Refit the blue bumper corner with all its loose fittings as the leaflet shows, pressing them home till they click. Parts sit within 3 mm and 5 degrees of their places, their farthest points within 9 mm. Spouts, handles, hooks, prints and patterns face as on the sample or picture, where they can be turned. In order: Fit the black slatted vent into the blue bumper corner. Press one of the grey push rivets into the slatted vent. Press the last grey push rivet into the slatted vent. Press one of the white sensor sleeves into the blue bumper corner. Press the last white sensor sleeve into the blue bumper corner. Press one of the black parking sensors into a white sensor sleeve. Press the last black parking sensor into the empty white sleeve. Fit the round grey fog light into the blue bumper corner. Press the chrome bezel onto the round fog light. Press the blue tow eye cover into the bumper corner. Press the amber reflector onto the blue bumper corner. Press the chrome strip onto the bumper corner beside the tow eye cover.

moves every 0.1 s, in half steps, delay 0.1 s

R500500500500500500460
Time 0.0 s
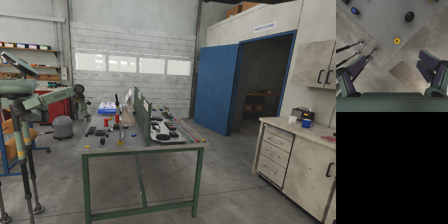C513 R342603574503600504586499448120e269573526

R495502516499498498500
R490504540498494497500
R484508571496490489500
R480514591492484477500
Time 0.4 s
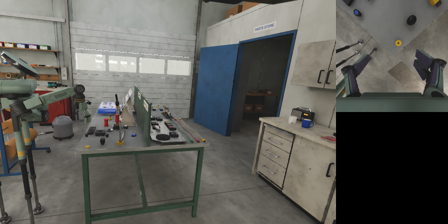C513 R341603579505600503587497451105e269573527

R475518608490478469500
R474518613493474467500
R472520614497470474500
R473522616500468488500
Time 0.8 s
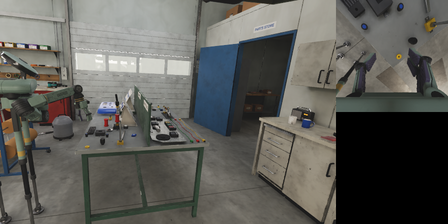C513 R336607602526597499591475466080e271571529

R472520619503466496500e587520536
R474520618503466501500e593522544
R475522619502464503500
R474524618499466507500e585496570
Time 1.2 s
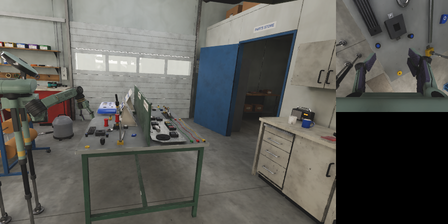C513 R330611627528596506595472489080e287572536

R473530616495468516500e605518590
R474540609489472529500e609522609
R474550601485474534500
R477556586486478528500
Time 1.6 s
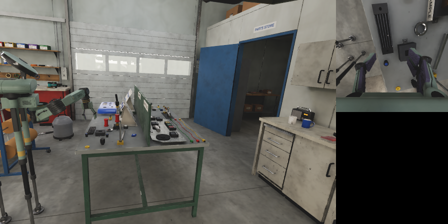C513 R325619651512599505598488512080e308574556

R481558565490484519500
R491552537496490509500
R497534515
hold
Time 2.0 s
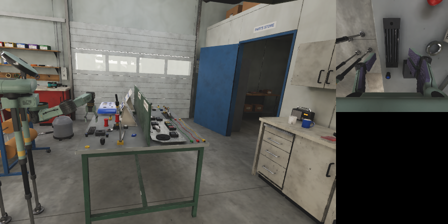C513 R321630662499600499597501523080e319577573

R500504500
hold
R500500500502500499490
R499508498
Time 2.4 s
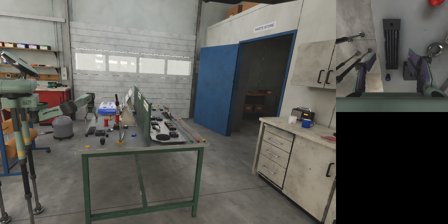C513 R321631663500600500597500523080e319578573

R501524497
R502544495
R502554495500498500500
R501558493
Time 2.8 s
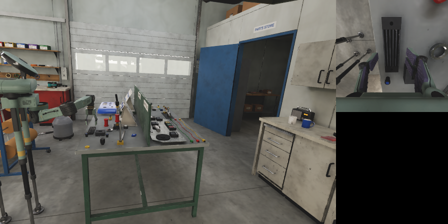C513 R321637662500600500597500523070e319580572

R500552496
R501542497
R500530500
R500518500
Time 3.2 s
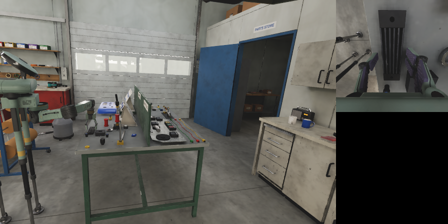C513 R322648661500600500597500524070e321585571

hold
hold
R500500500500500500475
hold
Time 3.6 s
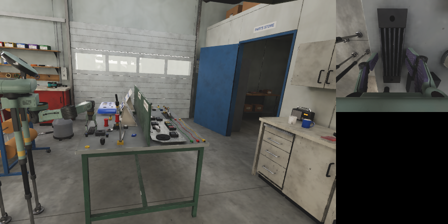C513 R321649661500600500597500524070e321586571

hold
hold
hold
hold
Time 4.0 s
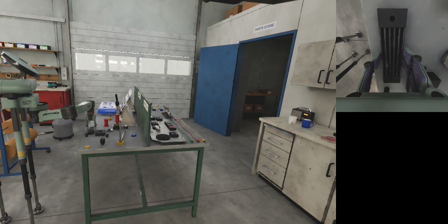C513 R321649661500600500597500524054e321586571

hold
hold
hold
R500488500
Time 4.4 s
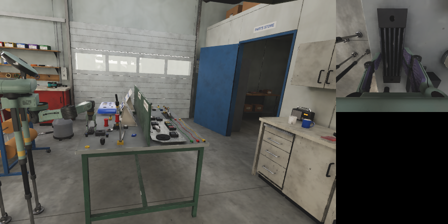C513 R321649661500600500597500524053e321586571

R503470501500502500500
R511448508505506493500
R521430518512512484500
R532418528519518476500
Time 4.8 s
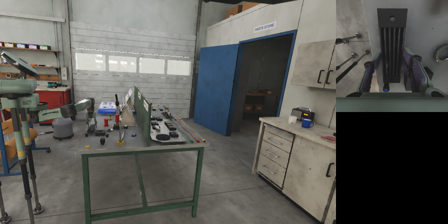C513 R323642662504600503598496521053e320583570

R540414535526522469500
R547414540526522472500
R554414543521524484500e505492520
R551426542513520495500e519508538
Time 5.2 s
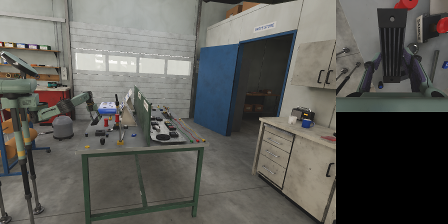C513 R332623670524596517597475503053e316575569

R546440538508516498500e515498540
R530460525503510498500e507490528
hold
R501498502
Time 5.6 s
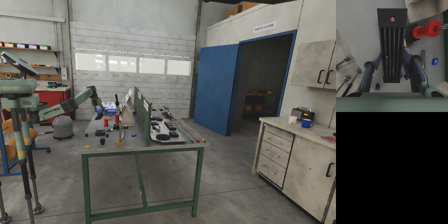C513 R340612677527594519596475492053e319574576

hold
R500500500
B501501500
B502503502
B505507504
B507511505
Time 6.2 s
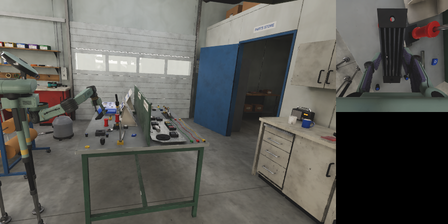C513 R340612677527594519596474492053e319574577

B510514506
B513517508
B515520510
B516524512
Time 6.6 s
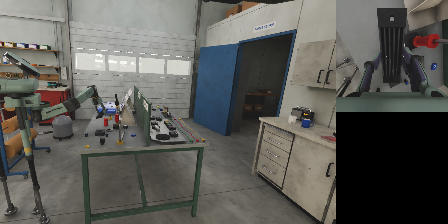C513 R339612687526594520596474494053e320574587

B518527513
B521530514
B523533515
B524535517
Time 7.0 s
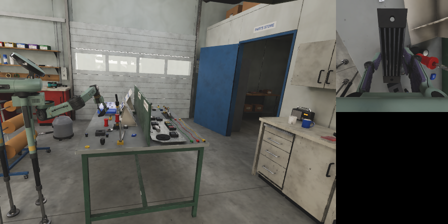C513 R336612706526594521597474497053e321574605

B525537518
B527538519
B529541520
B530542520
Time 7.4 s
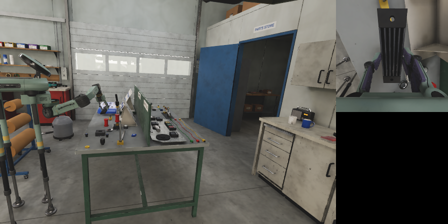C513 R330612732525594522597474503053e320574631

B530544521
B530545522
B532547522
B533547522
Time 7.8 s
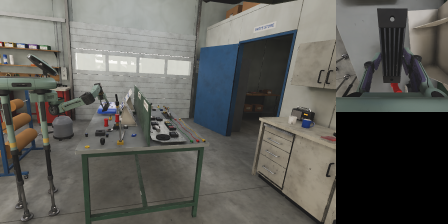C513 R322612763523594524596474509053e319574661

B532546522
B532547523
B532547523
B532546522
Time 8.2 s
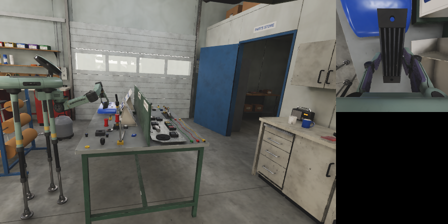C513 R311612795521594525595474515053e315574693

B531545522
B530544521
B530543521
B529542520
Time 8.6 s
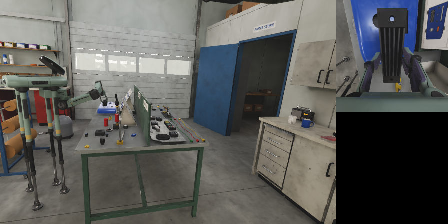C513 R299612826520594526594474521053e308574724

B527539519
B525537518
B524535516
B523532515
